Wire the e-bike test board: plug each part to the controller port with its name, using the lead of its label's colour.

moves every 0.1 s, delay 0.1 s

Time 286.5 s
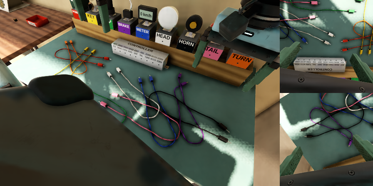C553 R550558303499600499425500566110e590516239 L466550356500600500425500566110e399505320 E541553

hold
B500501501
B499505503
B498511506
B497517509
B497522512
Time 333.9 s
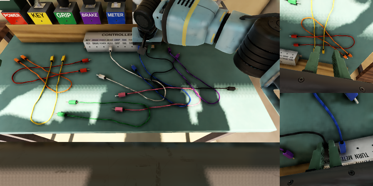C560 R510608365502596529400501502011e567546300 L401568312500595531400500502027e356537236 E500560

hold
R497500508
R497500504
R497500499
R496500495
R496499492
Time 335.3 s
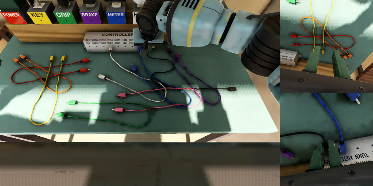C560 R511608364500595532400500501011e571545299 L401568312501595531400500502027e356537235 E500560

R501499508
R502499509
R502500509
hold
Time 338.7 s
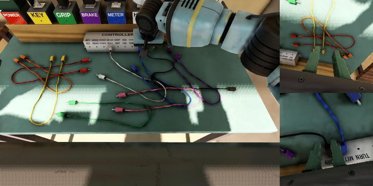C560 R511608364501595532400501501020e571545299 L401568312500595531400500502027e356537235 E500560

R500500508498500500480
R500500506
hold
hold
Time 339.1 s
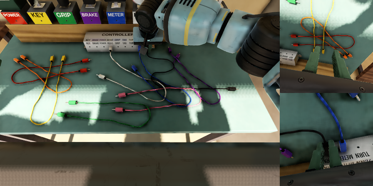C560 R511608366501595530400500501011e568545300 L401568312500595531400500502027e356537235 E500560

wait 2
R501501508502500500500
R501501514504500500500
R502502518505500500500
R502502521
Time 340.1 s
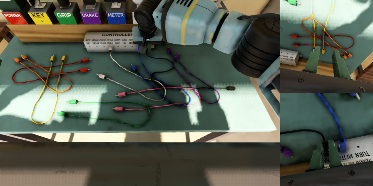C560 R510608367501596530400501501011e567546301 L401567312500595531400500502027e356537236 E500560

R502501501
R501501502501500500500
R501501502
hold
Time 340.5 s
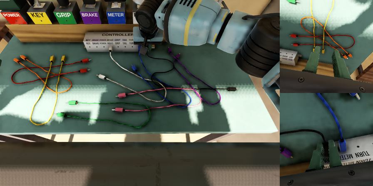C560 R511608366501595530400500501011e568546300 L401568312501595531400500502027e356537235 E500560

hold
R501501500
R502501499501500500510
R501501498501500500509
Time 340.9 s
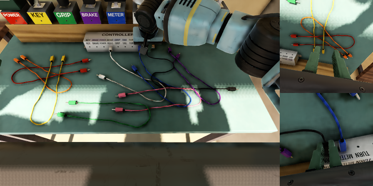C560 R511608366500595530400500501016e569546299 L401568312501595531400500502027e356537235 E500560

R501500499
hold
hold
R500500500
hold
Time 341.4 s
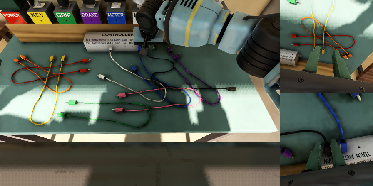C560 R511608366501595531400500501020e569546299 L401568312500595531400500502027e356537235 E500560

hold
R500491497
R500481492
R500474485499497500500e513482500
R498474480498493500500
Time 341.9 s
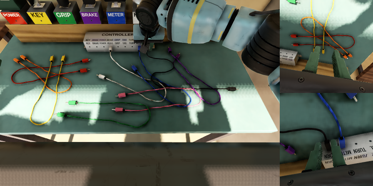C560 R511602362500595531400500499020e573542299 L401568312501595531400500502027e356537235 E500560

R490480478498488499500
R480489477498484499507
R473495479498482499500
R470497481498482499500
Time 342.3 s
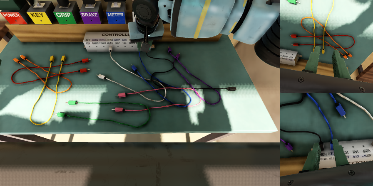C560 R504595353495596528403501478027e573539299 L401568312501595531400500502027e356537235 E500560

R470499483498482500500
R469500484498482500500
R469501484499482500500e482500501
R469502484499482500500e482499500
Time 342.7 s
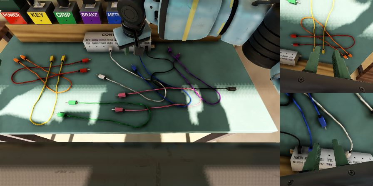C560 R492595347489597524410501455027e568539300 L401568312500595531400500502027e356537235 E500560

R470502485499482501500
R469502485500482501500
R469504484500482501500
R469503485501482501500
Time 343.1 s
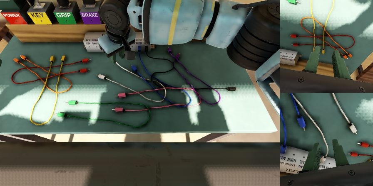C560 R477597339481596518428499431027e559541300 L401568312500595531400500502027e356537235 E500560

R470505485501482501500
R471508485501482502500
R476514487501483502500
R484517491501486501500e490509498
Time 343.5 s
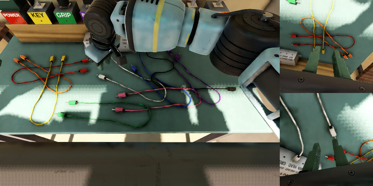C560 R465600334475596514449499414027e551545299 L401568312500595531400500502027e356537235 E500560

R492519494501490501500e496508499
R497517497501495501500
R500511499
R500504500500499500500
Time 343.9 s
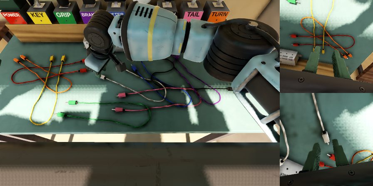C560 R463607332472595513457500410027e550548298 L401568312500595531400500502027e356537235 E500560

hold
hold
R502507499500499500500
R503514498500498500500
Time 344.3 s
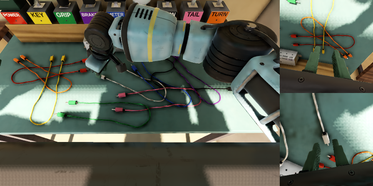C560 R463608332472595512459500409027e550548298 L401568312501595531400500502027e356537235 E500560

R503516498
R501514499500499500500
R501511500
R500508500
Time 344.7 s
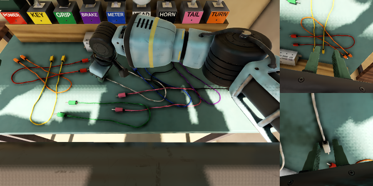C560 R464613331472595512460499408027e551551298 L401568312501595531400500502027e356537235 E500560

hold
hold
R500504500500500500473
hold
hold
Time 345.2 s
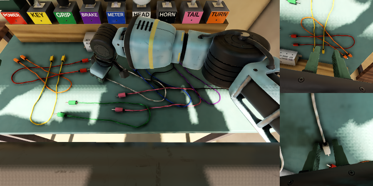C560 R464614331471595511460499408020e551552298 L401568312500595531400500502027e356537235 E500560

hold
hold
hold
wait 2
R502494503
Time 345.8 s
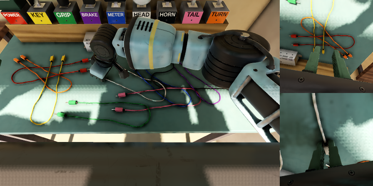C560 R463614331471595511460499408011e551552298 L401568312500595531400500502027e356537235 E500560

R502482503500501499500
R504468502499504499500e503479503
R509460501499509499500
R524463504499512499500
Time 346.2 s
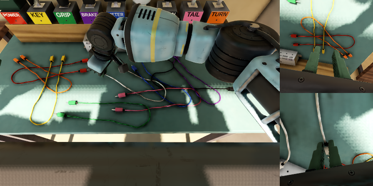C560 R466602332474596513454499411011e553545299 L401568312501595531400500502027e356537235 E500560

R538472506499513499500
R548480509498514499500
R551487509498515499500e543488500
R552491509499515498500e542489498
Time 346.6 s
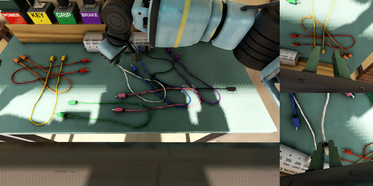C560 R485593335478596516437499423011e569539300 L401568312501595531400500502027e356537235 E500560

R552492509499514498500e542492495
R553493509499514499500e541494493
R554492509500514499500e540493491
R553494509500514499500e539495489
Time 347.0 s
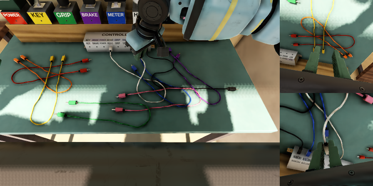C560 R507590338484597520422500437011e587536297 L401568312501595531400500502027e356537235 E500560

R553493509500515499500e538496487
R552493509500515500500e535495486
R552492509501514500500
R553493509501514500500
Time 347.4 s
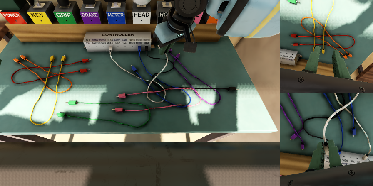C560 R530587342489596524410500456011e603534290 L401568312501595531400500502027e356537235 E500560

R553493509501514500500
R552494510501514500500
R553494510501514500500e525496482
R553493509501515500500
